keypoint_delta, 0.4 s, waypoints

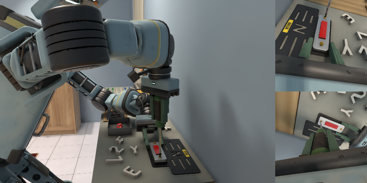R 63 224 641, 1 100 1, -65 0 76, 29. L 56 361 746, 10 50 -86, -99 1 -11, 42. Base. Camera 381, 0 22 98, 100 1 0

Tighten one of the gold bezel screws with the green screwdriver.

R500505502466500518535500483 L501500500510500501487500498 B500500500
